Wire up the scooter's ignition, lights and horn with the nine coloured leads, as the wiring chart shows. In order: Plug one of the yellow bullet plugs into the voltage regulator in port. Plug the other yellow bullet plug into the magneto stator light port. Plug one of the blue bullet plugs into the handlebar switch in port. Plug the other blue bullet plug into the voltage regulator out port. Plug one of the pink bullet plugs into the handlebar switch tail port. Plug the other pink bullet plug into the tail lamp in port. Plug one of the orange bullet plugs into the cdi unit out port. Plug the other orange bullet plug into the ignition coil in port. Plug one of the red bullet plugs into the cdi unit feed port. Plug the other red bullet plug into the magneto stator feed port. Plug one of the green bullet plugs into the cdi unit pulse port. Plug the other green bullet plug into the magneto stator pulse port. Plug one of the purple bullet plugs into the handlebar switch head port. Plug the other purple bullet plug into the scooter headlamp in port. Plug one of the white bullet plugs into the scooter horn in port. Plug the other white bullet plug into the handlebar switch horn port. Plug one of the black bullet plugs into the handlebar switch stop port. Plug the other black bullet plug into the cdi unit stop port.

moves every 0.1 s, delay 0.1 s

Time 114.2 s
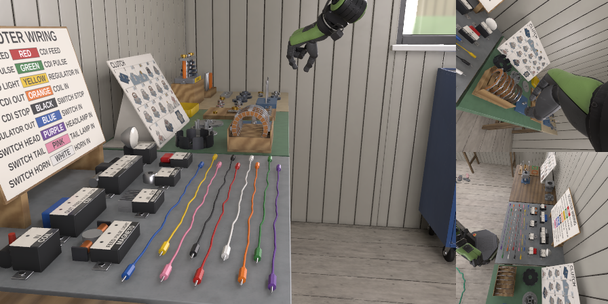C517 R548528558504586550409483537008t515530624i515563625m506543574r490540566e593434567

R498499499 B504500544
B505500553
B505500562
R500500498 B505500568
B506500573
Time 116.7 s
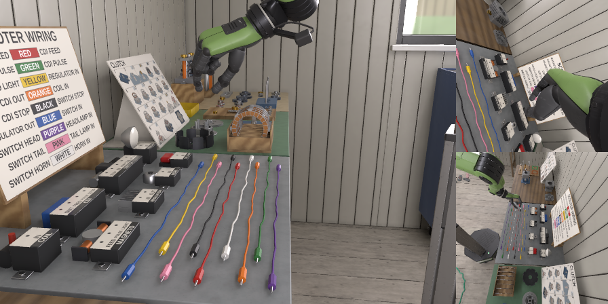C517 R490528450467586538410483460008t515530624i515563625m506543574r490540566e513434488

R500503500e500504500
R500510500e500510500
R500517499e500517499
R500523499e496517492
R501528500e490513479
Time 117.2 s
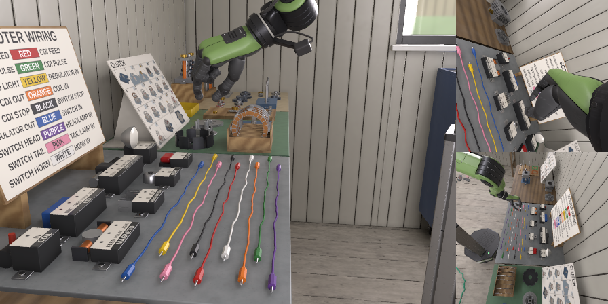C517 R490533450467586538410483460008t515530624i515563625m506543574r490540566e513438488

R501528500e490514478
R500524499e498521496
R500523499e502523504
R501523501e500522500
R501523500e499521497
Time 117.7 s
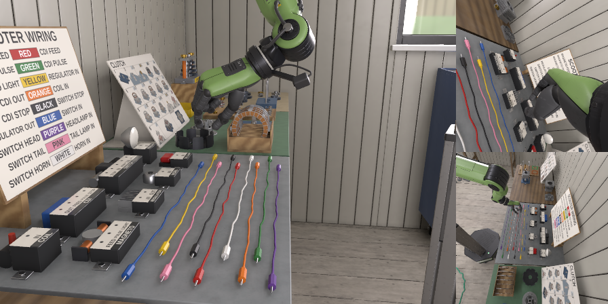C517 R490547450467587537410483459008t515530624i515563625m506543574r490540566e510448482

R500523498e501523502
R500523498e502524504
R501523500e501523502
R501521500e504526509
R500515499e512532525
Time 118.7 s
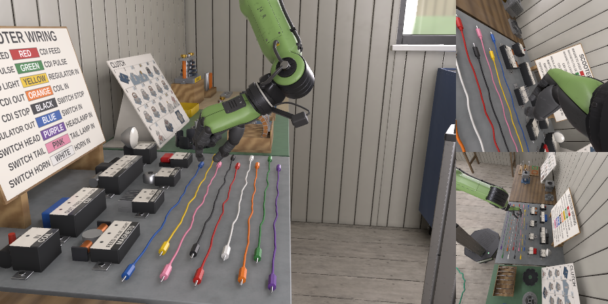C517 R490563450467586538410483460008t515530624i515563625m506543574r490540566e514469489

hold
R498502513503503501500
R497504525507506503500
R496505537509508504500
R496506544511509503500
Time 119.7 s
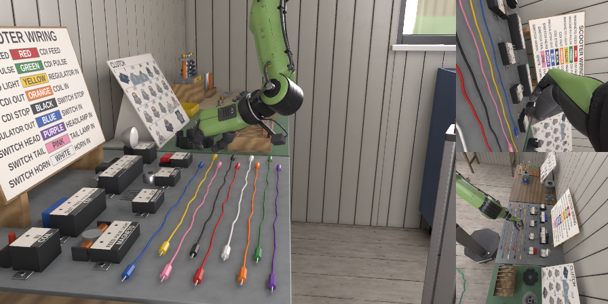C517 R487567484474569567404485478008t515530624i515563625m506543574r490540566e522477501

R499508550511510501500
R499508550510510500500
R499508549509509500500
R499509548508509500500
R500511546506509500500
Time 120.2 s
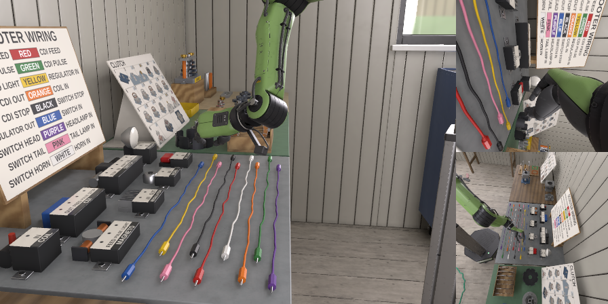C517 R486571512487555583401487493008t515530624i515563625m506543574r490540566e531483509

R501512541503509500500
R501511536502508501500
R501509529501507501500
R502508522500505501500
R502505512
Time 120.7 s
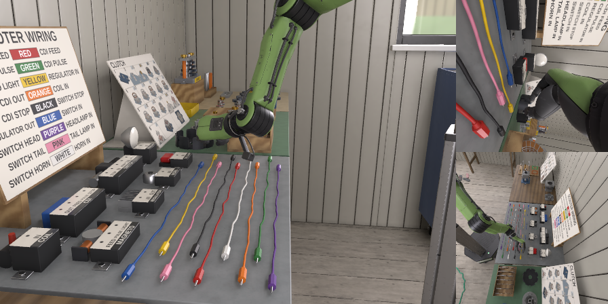C517 R487577531500551586401487508008t515530624i515563625m506543574r490540566e539490513

hold
hold
hold
R501508503499502499500
R502517506497504497500
R502522507496504497500
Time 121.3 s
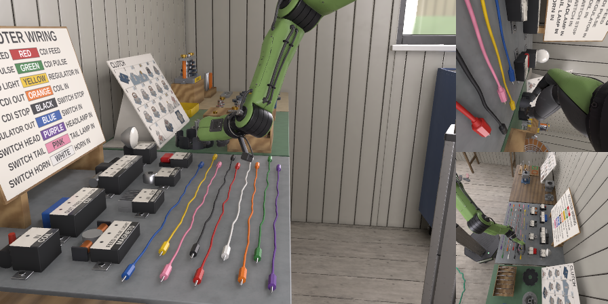C517 R488579534503552585401487511008t515530624i515563625m506543574r490540566e541492514

R501520506496503497500
R501516503497502497500
R500511501498501498500
R500506500
hold
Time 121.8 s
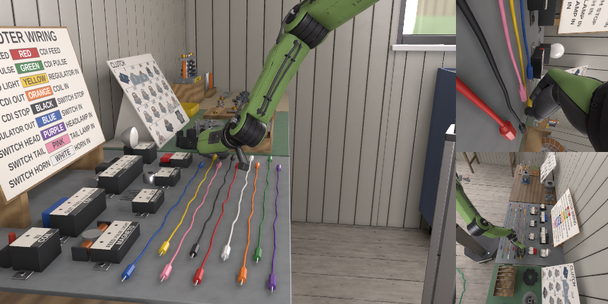C517 R489589536510556582402494517008t514530624i515563625m506543574r490540566e545501513

Rt502499500
Rt502504500i500497500
hold
Rt502505500i500496500
Rt502505500i500495500
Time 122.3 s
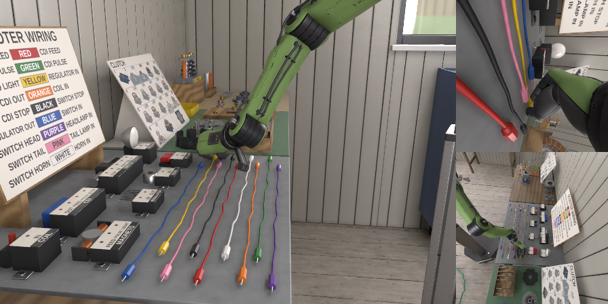C517 R489589536511556582402494517005t513532624i515562625m506543574r490540566e545501513

Rt502505500
Rt502505500i501494500
Rt502503499i501495499
Rt503508497i502490496m500500498r500500498
R500501500500500500500t503513495i503485494m500500497r500500497
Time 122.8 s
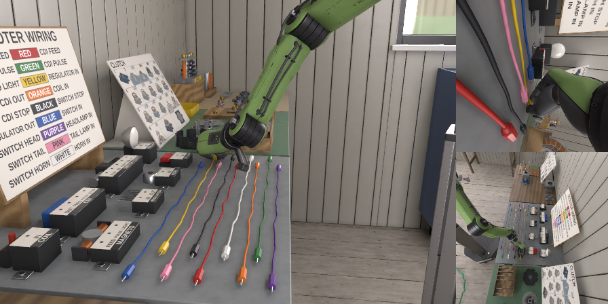C517 R489589536510557582402494517001t513536625i515560627m506543574r490540566e545501513

Rt503514495m500500497r500500497
R501500500m500500497r500500497
R501497500500499501500i502485495m500500497r500500497
R501493500501499501500t502513496m500500497r500500497
R500487499503498502500t502511497i502488496m500500497r500501497
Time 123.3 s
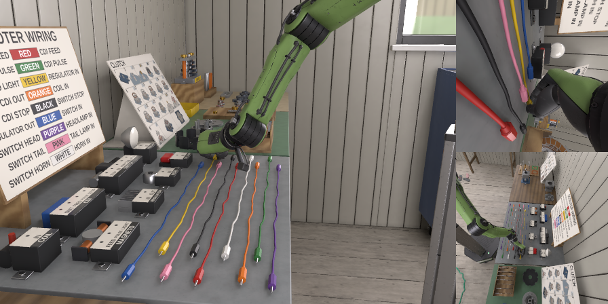C517 R489589536510556582402494516000t514537624i516558626m506544570r490540561e545500513

R501482499503498503500t501507498i501492497m500500497r500501497
R501477499504497504500t501506498i501494498m500500497
R501475500505496505500m500501498r500501499
R501483500
hold
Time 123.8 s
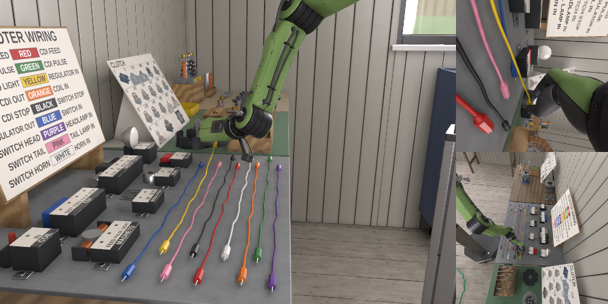C517 R489578536502552586401486511001t514536624i516558626m506544565r490541558e541491514

R500499500501500500500
hold
hold
R496494489500498502500
R491487478501496503500
R486483469500495504500
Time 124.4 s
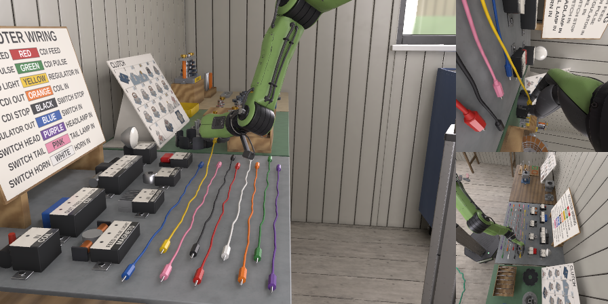C517 R488576535500551586402484509001t514536624i516558626m506545565r490542557e539489514

R484482464499494506500
R482483459496495507500
R482486457494496508500
R481488456491498509500
R480489456489499509500
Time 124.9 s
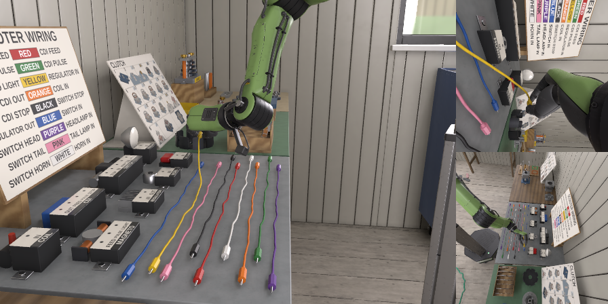C517 R479568515486554583404474501001t514536624i516558626m506545565r490542557e531485508

R481491456487499509500
R481491457486500508500t501507498i501493498
R482493459485500508500i501494498
R484494462485500507500i501493498
R486495467486500506500t501509497i501491497m500500499
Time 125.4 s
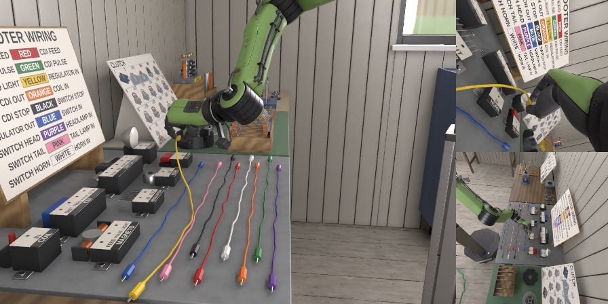C517 R468563491476570568409460509001t514536624i516558626m506545565r490542557e528488504

R488495472488501505500t501507498i501493498
R491496478490501504500i501494498
R493497482492500503500
R496498490m500500501
hold
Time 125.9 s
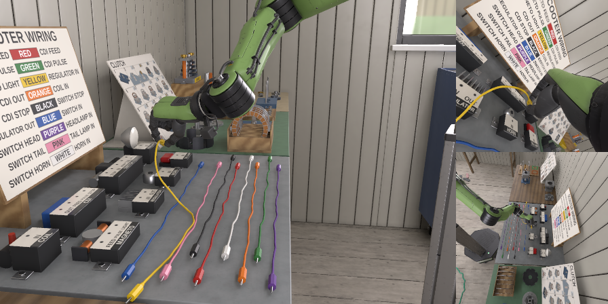C517 R462561476471580552412456519001t514536624i516559626m506545564r490542557e527492501

R500500500
hold
hold
hold
hold
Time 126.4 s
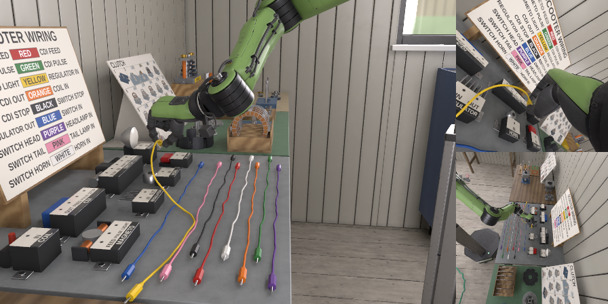C517 R462561475471581551412456519001t514536624i516559626m506545565r490542557e527492501

B499500500
B491500497
B477500492
B462500486
R503499504499500501500 B451501482
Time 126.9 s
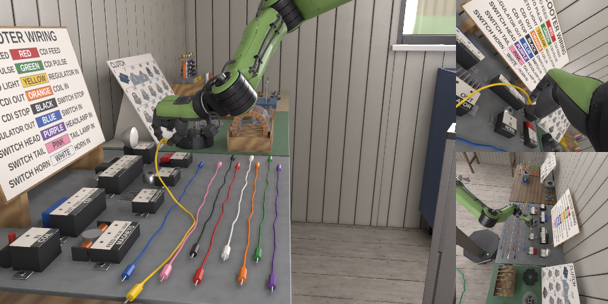C517 R465561482472581552412456520001t514536624i516559626m506545565r490542557e530492506

R503499503 B446501480
B447501482
B454501485
B467500488
R499500498 B483500495
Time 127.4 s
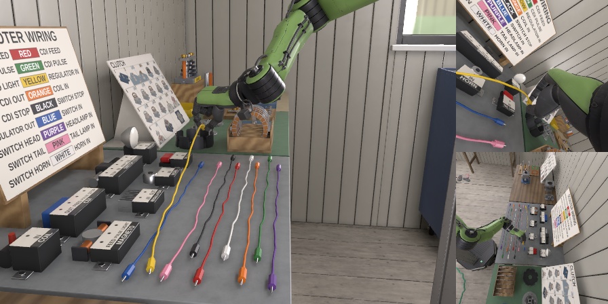C517 R484561516475581553414456526001t514536624i516559626m506545565r490542557e549492535

hold
hold
hold
hold
hold
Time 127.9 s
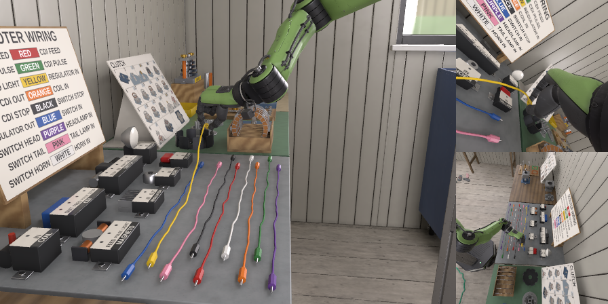C517 R485561518475581553414456526001t514536624i516559626m506545565r490542557e552492539

hold
hold
hold
hold
R496499492496501501500
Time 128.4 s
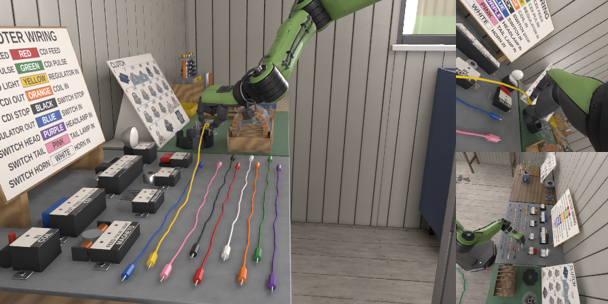C517 R485561519475581553414456526001t514536624i516559626m506545565r490542557e552492539

R491499482491501503500
R487498474487501504500
R484497469485502505500
R483497467483502505500i500492497
R483498467482502505500t501508498i501491497m500500499
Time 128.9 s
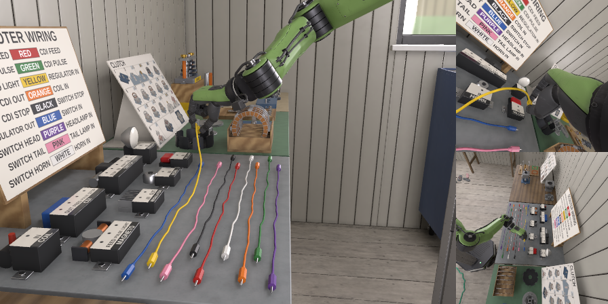C517 R479561506471588537418458538001t514536624i516559626m506545565r490542557e553498536

R484498467482502505500t501510497i501490497r500501499
R484498466482502505500t502512496i502489496m500500498
R484498466482503504500t502513496i502487496
R484499466482503504500t502514495i502486495r500500499
R484500466482503503500
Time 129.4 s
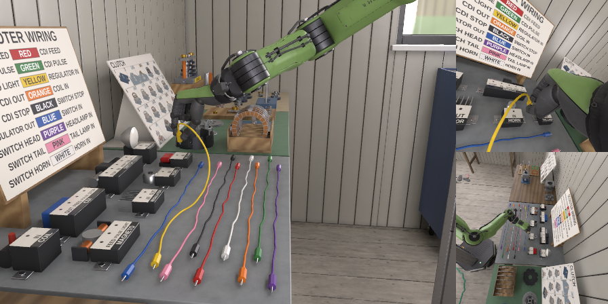C517 R470560487465593508423467555000t514536624i516558625m507545563r490543556e553508527

R484501466482503503500
R484502465482503502500
R484503465482504502500
R484504465482504501500
R484505466483504501500
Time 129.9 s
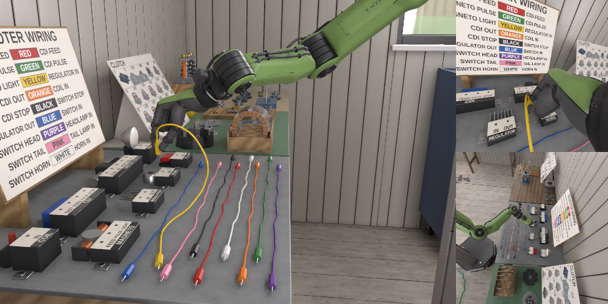C517 R461561467461590480428485568000t514537624i516558625m507545563r490543556e552518513

R486507467484504500500
R488511471486503500500
R492517481491500499500
R496522492495498499500
R499521498498497500500
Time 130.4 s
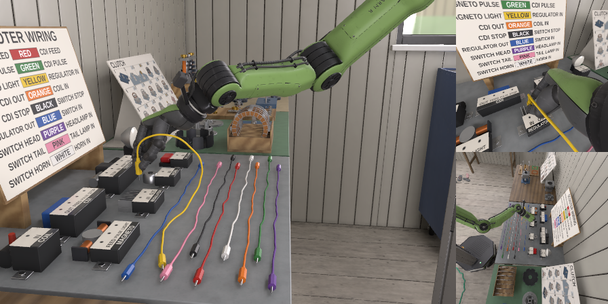C517 R455568452461584461431502573000t514537624i516558625m507545563r490543556e551523498

R500517500499497500500t503509497i502490496
R500509501t502506499i501494498
Rm500500501r500500501
hold
Rm500500502r500500502
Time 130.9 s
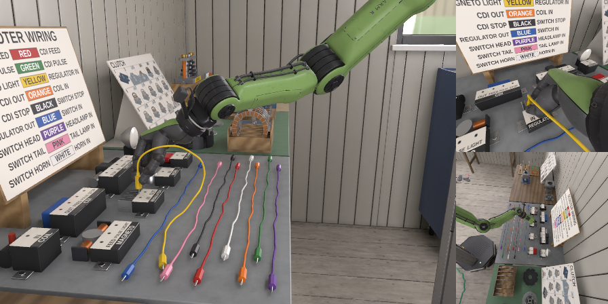C517 R454574452463583458429503570001t514536625i516558625m507545563r490543556e552525496

R501500500
R501502500500501499500
R502504500499501499500
R501504500
R501503500
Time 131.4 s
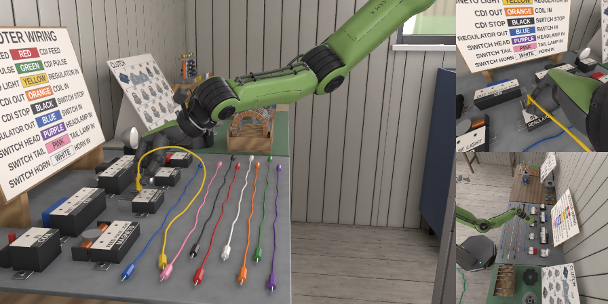C517 R455575452463583458430504571001t514536625i516558625m507545565r490543558e552525496

R500503500
R500504500500499500500
hold
hold
hold
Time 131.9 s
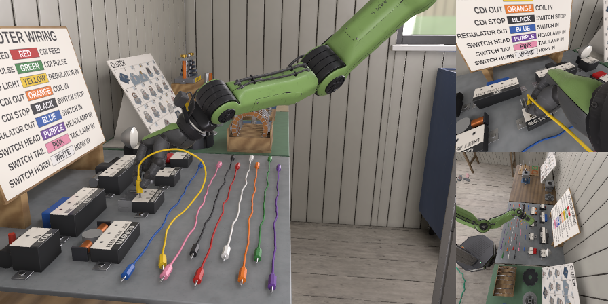C517 R455576452463583458429505570001t515536625i516558625m507545565r490543558e552525495

R501503500t501510497i501491497
R501505500500499500500i501490497m500500499r500500499
R501507500t501511496i502489496m500500498r500500498
R501507500501499500500t501513495i502487495
Rt502515495i503485495
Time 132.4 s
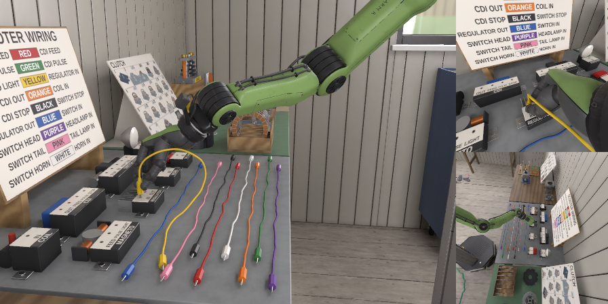C517 R455578452464583457428505569000t515536624i516558625m507545564r490543556e552526495

R499501500t502518494i503483494
Rt502520493i503481493
Rt502522492i503479491
hold
hold
Rt502519492i503481492
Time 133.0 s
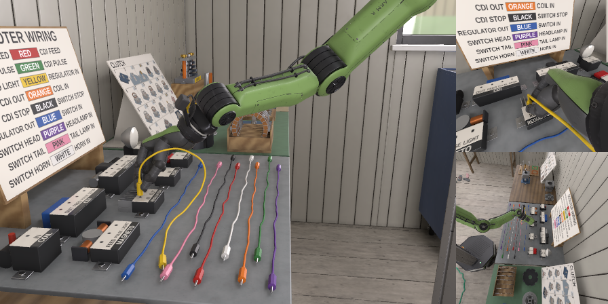C517 R455578452464583457428504569000t514536624i516557625m507545563r490543556e552526495

Rt502510496i502491496m500500502r500499504
Rt501498499i500502499m500499508r500500507
Rt501495500i500505500m500499506r500498509
Rt500495501i499505501
R500500500t500496501i499504501m500500502
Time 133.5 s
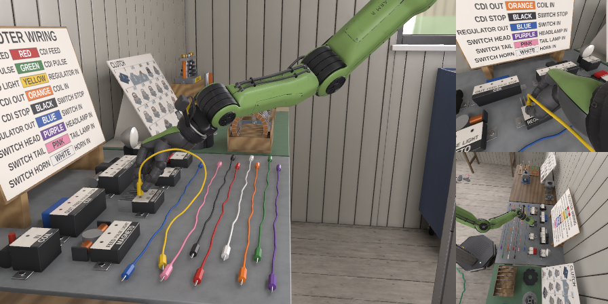C517 R455578452464583457428504569004t515533624i516561625m507544569r490541564e552526495

Rt500498500i499501500
Rm500500502
Rm499500502
Rt500501500m499500502
Rm500500502
Rm500500502
R500499500
R500497499501498501500
R499497498501497501500t500504500i501495500
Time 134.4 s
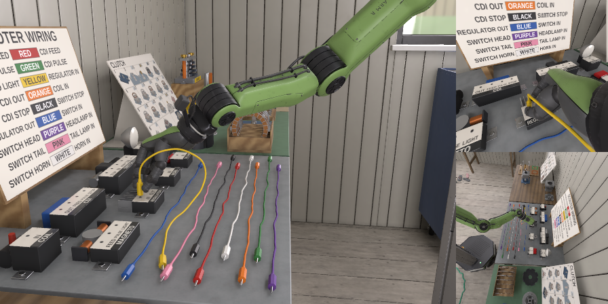C517 R455578452464583457428504569007t515531624i515563625m506543574r490540566e552526495

R500499499501498501500
R500500500t500504500i501495500
Ri500498500
Rt501513496i502487495m500500499r500500499
Rt503526490i505474489m500500497r500500497
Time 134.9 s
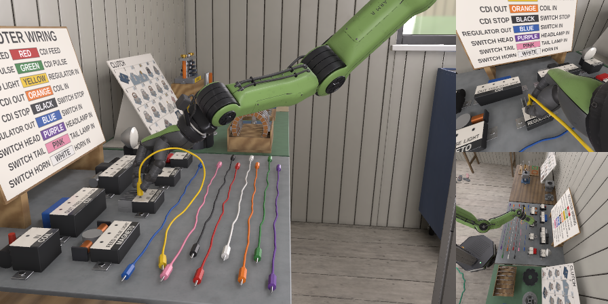C517 R455577452465583457426503567002t515534625i516559626m506543574r490540566e552526496

Rt504534483i506466482
Rm500500497r500500497
Ri507468482m500500497r500500497
Rt504527488i505473487m500500497
R500501500t502519493i503480492m500500497r500500497
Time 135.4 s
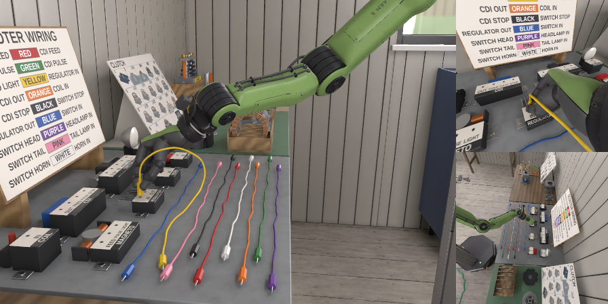C517 R455577452465583457426503567000t515537624i516557625m506543570r490541561e552526496

R501504500500499500500t502516495i503483494m500500497
R501506500m500500497r500501497
R502508501500499500500t503520492i504479491m500500497
R502510501500498499500t503524490i504476489m500500497r500501498
R502513501501498499500t503528488i505473487m500501498r500501499
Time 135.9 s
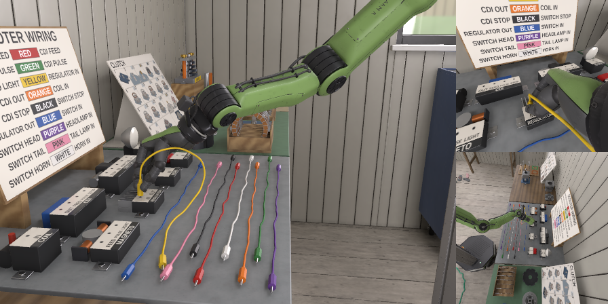C517 R455578451464583456425502566000t515536624i516557626m506544565r490541557e552526496

R502515501t503530486i506470485m500501498r500501499
R502515501501499498500t504533484i507467482r500501499
R502515501t504534483i506466481
hold
hold
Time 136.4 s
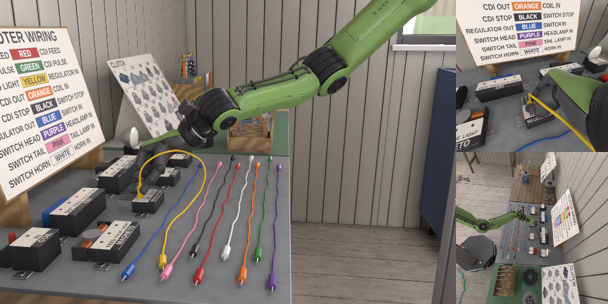C517 R455579451465583456423502564000t516537624i516557626m506545563r490543556e553526495

R500504501500502498500
R499498501500503498500
R499497501
R499497501500501499500t504534484
R500497500500501500500t503525489i504475487m500500502r500499502
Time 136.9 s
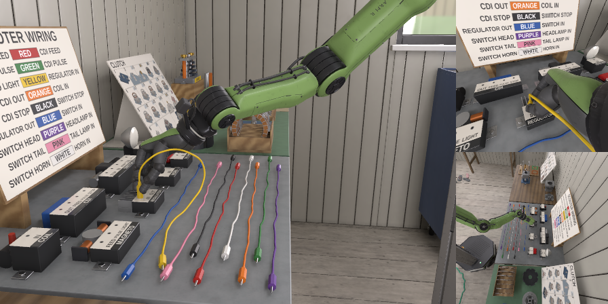C517 R455579451465583457425503566000t515536624i516557626m506545563r490543556e552526495

Rt501508497i501492496m500500505r500499505
Rt501496500i499505499m500498508r500500507
Rt500494500i498506500m500499508r500500507
Rt501494500i499506500r500499505
Rr500498503
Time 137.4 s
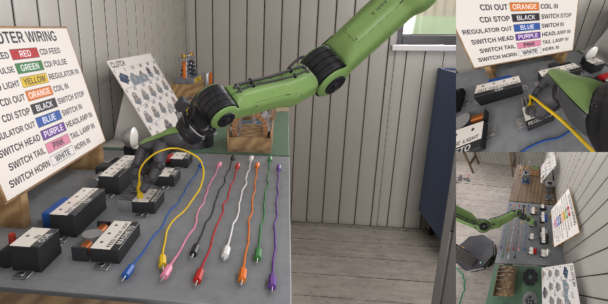C517 R454578451465583457425503567006t515532624i516562625m506543572r490542564e552526495

Rt501499500i500501500m500500502
R501500501t500501500
R503495503
R505489506501501501500
R508482509502502502500
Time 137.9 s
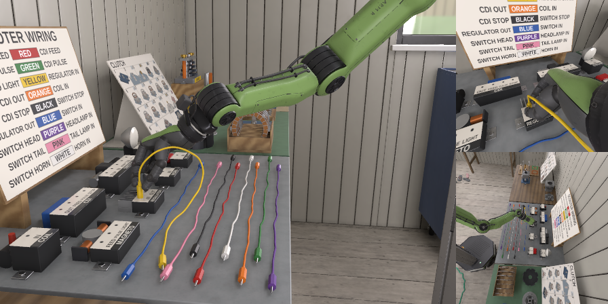C517 R455577452464583458426502567008t515530624i515564625m506543574r490540566e552526496

R510475510502503503500
R511469511503502504500
R513468512505499505500
R518479517508495505500
R523493523510491504500
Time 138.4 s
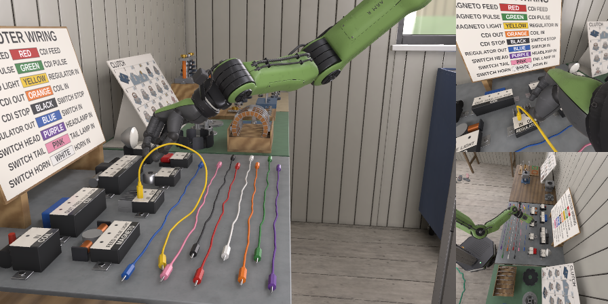C517 R461562459457583464427492568008t515530624i515564625m506543574r490540566e553522510

R524499525511489503500
R522500522511489502500
R519501518510491501500
R516502514509492500500
R513501511508493499500
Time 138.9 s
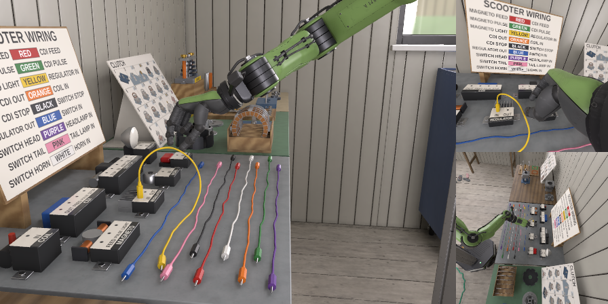C517 R472561471460587473417477551008t515530624i515564625m506543574r490540566e554508530

R511501509507495499500
R507501505
hold
hold
hold
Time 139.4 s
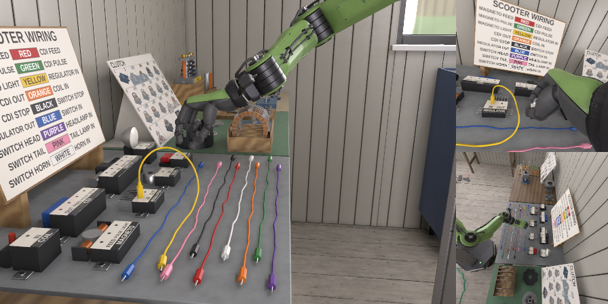C517 R476562475462589477414474544008t515530624i515564625m506543574r490540566e553501535

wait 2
R500500500t500496502i499506502
Rt500483503i499520503
Rt500469501i500532500
Rt500465497i500532496
Rt500475496i501521496
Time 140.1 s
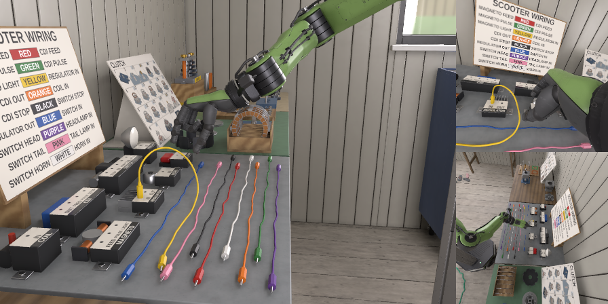C517 R476562475462589477414474544036t515513627i515585628m506543574r490540566e553501534

hold
hold
hold
B501500501
B508500508
